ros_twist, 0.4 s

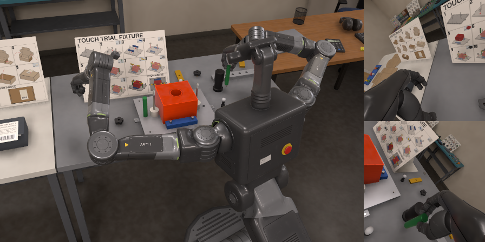R 472 -217 161, 1 0 -100, 97 26 1, 12, tips 15 32 125, 24 60 126, 6 59 126, -10 43 56, -22 42 51. L 523 450 212, 0 0 -100, -89 -45 0, 61, tips 15 -9 125, 24 -85 125, 6 -84 126, -10 -41 66, -22 -40 59. Base. Camera -594 756 1084, 62 -42 -67, -53 -85 4

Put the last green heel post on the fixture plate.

right_twist: {linear: {x: -0.071, y: 0.270, z: -0.004}, angular: {x: 0.01, y: 0.01, z: 0.00}}
right_gripper: {position: 0.000}
right_thumb: {thumb_x: 0.000, thumb_y: 0.000, thumb_z: 0.000}
right_index: {index_x: 0.000, index_y: 0.000, index_z: 0.000}
right_middle: {middle_x: 0.000, middle_y: 0.000, middle_z: 0.000}
right_ring: {ring_x: 0.000, ring_y: 0.000, ring_z: 0.000}
right_little: {little_x: 0.000, little_y: 0.000, little_z: 0.000}
left_twist: {linear: {x: 0.000, y: 0.001, z: -0.001}, angular: {x: 0.00, y: 0.00, z: 0.00}}
left_gripper: {position: 0.060}
left_thumb: {thumb_x: 0.000, thumb_y: 0.000, thumb_z: 0.000}
left_index: {index_x: 0.000, index_y: 0.000, index_z: 0.000}
left_middle: {middle_x: 0.000, middle_y: 0.000, middle_z: 0.000}
left_ring: {ring_x: 0.000, ring_y: 0.000, ring_z: 0.000}
left_little: {little_x: 0.000, little_y: 0.000, little_z: 0.000}
cmd_vel: {linear: {x: 0.000, y: 0.000}, angular: {z: 0.000}}
